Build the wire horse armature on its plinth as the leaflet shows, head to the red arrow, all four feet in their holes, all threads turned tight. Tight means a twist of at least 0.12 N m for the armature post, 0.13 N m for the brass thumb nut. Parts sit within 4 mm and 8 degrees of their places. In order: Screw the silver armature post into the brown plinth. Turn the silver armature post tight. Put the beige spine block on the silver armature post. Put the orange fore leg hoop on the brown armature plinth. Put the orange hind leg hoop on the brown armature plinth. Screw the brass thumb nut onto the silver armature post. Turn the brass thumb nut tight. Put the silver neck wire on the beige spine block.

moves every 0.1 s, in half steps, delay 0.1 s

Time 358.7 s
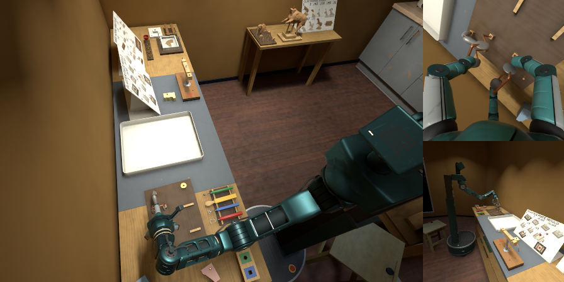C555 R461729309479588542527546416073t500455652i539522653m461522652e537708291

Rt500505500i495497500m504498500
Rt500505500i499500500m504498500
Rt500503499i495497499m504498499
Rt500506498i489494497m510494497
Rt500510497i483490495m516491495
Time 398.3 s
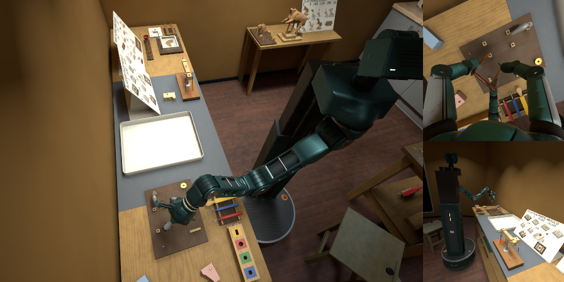C555 R478717309464593507553514584055t500460652i521512649m463522652e559702341

R578482437502454503500m517492496
R578482437501454504500m517492496
R578482434501452504500m517492496
R578482434501452504500m517492496
R578482437500452507500m517492496
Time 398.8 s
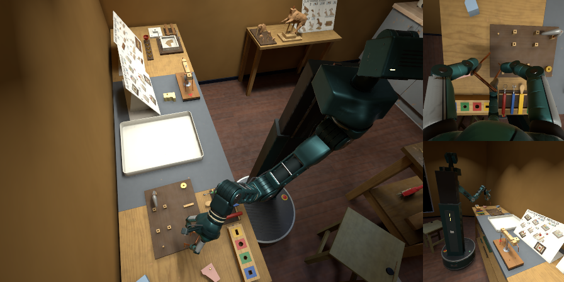C555 R499712291459591491511514598055t500460652i521512649m463522652e566707337

R578482437500452507500m517492496
R576482435500452507500m517492496
R576482435500450507500m517492496
R578482437499450508500m517492496
R576482438500452510500m517492496
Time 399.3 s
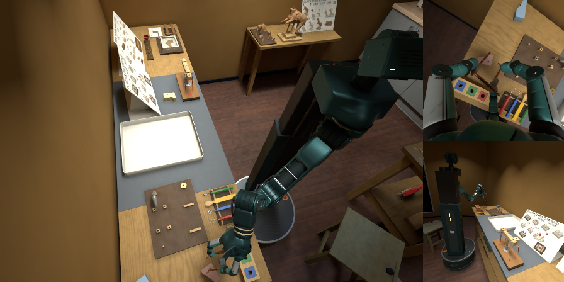C555 R521707273461588473464512593055t500460652i521512649m463522653e572708331

R575482436500452510500m517492496
R572482439499454508500m517492496
R565484446497460510500m517493496
R548488461498470507500m517493496
R532492476498480504500m517493496
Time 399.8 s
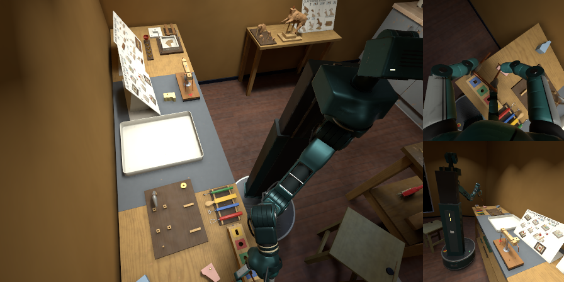C555 R541702256467584456428507569055t500460652i521512649m463522652e576706323

R513496488m517493496
R503500498500498500500m517493496
R500500500m518493496
Rm518493496
R498498501m518493496
Rm518493496 B498500497
